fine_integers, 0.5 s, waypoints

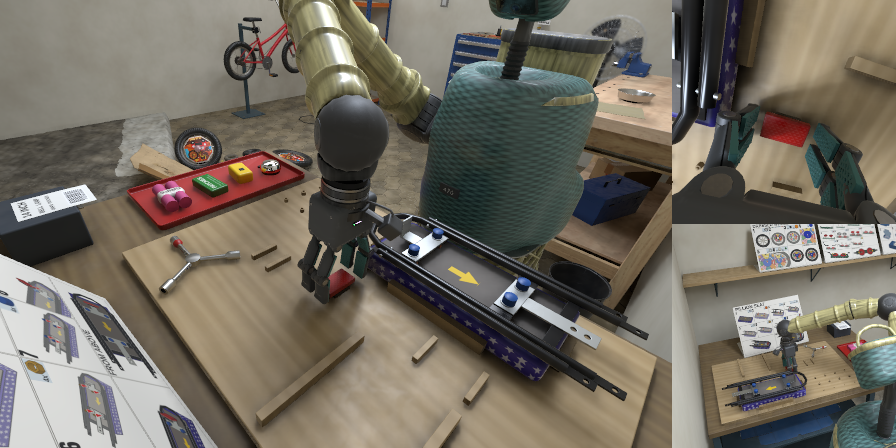R 705 124 43, 0 -5 -100, 100 8 0, 71. Camera 978 427 415, -55 -62 -56, -77 64 5
70528,12394,4259,21076,22789,-586,7109

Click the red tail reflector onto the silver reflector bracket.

70364,13294,6263,17505,18981,-6201,7119
